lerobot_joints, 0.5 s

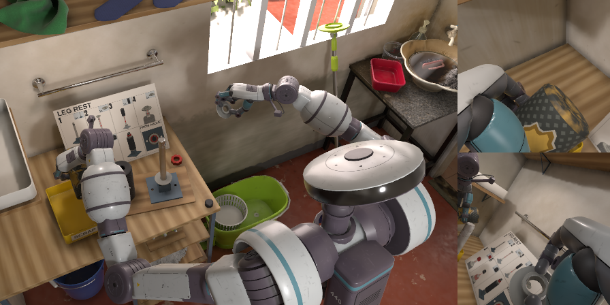R joints 53 47 -36 108 78 -42 -14, 730 -117 1146, 35 43 -84, 53 65 55, 18, tips 24 31 134, 26 83 135, 8 56 79. L joints 50 32 -15 89 11 -102 90, 803 446 1032, 28 -21 -94, -19 -97 16, 68, tips 30 -11 154, 29 -99 154, 5 -100 154. Torso joints 548. Base. Camera -284 594 2348, 52 -39 -76, -52 -85 8
{"right_j1.pos": 52.9, "right_j2.pos": 46.8, "right_j3.pos": -35.8, "right_j4.pos": 107.8, "right_j5.pos": 77.6, "right_j6.pos": -42.2, "right_j7.pos": -14.3, "right_grip.pos": 15, "right_thumb_x.pos": 24.1, "right_thumb_y.pos": 31.3, "right_thumb_z.pos": 133.7, "right_index_x.pos": 25.9, "right_index_y.pos": 83.3, "right_index_z.pos": 135.1, "right_middle_x.pos": 8.4, "right_middle_y.pos": 56.0, "right_middle_z.pos": 79.3, "left_j1.pos": 50.4, "left_j2.pos": 32.3, "left_j3.pos": -15.5, "left_j4.pos": 88.9, "left_j5.pos": 10.7, "left_j6.pos": -102.1, "left_j7.pos": 89.9, "left_grip.pos": 57, "left_thumb_x.pos": 30.4, "left_thumb_y.pos": -11.1, "left_thumb_z.pos": 153.5, "left_index_x.pos": 29.3, "left_index_y.pos": -98.9, "left_index_z.pos": 154.3, "left_middle_x.pos": 4.6, "left_middle_y.pos": -99.9, "left_middle_z.pos": 154.4, "t1.pos": 548.3, "forward.pos": 0.0, "left.pos": 0.0, "turn_left.pos": 0.0}

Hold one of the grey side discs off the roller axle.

{"right_j1.pos": 52.7, "right_j2.pos": 46.8, "right_j3.pos": -35.8, "right_j4.pos": 107.7, "right_j5.pos": 77.8, "right_j6.pos": -42.1, "right_j7.pos": -14.4, "right_grip.pos": 2, "right_thumb_x.pos": 24.6, "right_thumb_y.pos": 33.8, "right_thumb_z.pos": 132.2, "right_index_x.pos": 26.7, "right_index_y.pos": 78.2, "right_index_z.pos": 133.2, "right_middle_x.pos": 8.4, "right_middle_y.pos": 55.4, "right_middle_z.pos": 78.7, "left_j1.pos": 57.2, "left_j2.pos": 29.9, "left_j3.pos": -22.5, "left_j4.pos": 66.4, "left_j5.pos": 6.8, "left_j6.pos": -101.9, "left_j7.pos": 85.2, "left_grip.pos": 45, "left_thumb_x.pos": 29.4, "left_thumb_y.pos": -49.1, "left_thumb_z.pos": 146.5, "left_index_x.pos": 28.9, "left_index_y.pos": -73.3, "left_index_z.pos": 149.6, "left_middle_x.pos": 6.0, "left_middle_y.pos": -87.4, "left_middle_z.pos": 151.3, "t1.pos": 548.9, "forward.pos": 0.0, "left.pos": -0.1, "turn_left.pos": 0.0}
